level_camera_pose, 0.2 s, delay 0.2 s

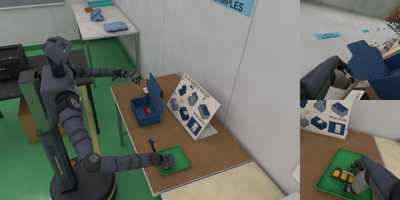R 89 1111 846, -11 91 41, 97 0 25, 28, tips 15 17 125, 15 76 126, 6 44 74, -10 40 66, -21 40 59. L -89 970 1492, 72 56 -41, -48 83 28, 0, tips 15 -37 124, 16 -56 125, 6 -43 74, -10 -40 66, -22 -39 60. Base. Camera 1131, 0 61 79, 100 0 0
R522778462489591541597500525028t500500500i500500500m500500500r500500500l500500500 L478743623572556459452583528000t500500500i500500500m500500500r500500500l500500500 B500500500

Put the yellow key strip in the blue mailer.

R522778462490591541597500526013t500513500i500487500m500500499l501500499 Lt500499500m500500501
